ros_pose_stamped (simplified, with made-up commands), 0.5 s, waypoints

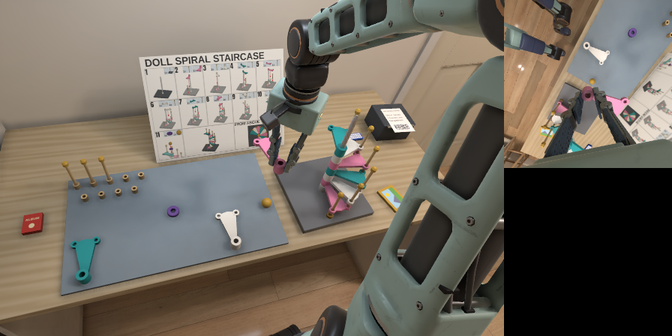R 416 -174 239, 0 0 -100, 82 57 1, 25. Base. Camera 62 152 770, 52 -37 -77, -47 -88 10
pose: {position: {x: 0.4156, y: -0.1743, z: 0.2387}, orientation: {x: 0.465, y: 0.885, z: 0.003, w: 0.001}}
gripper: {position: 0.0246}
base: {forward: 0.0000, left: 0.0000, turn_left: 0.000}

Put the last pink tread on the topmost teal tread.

pose: {position: {x: 0.4354, y: -0.3289, z: 0.3520}, orientation: {x: 0.457, y: 0.889, z: 0.001, w: 0.001}}
gripper: {position: 0.0199}
base: {forward: -0.0001, left: 0.0000, turn_left: 0.000}
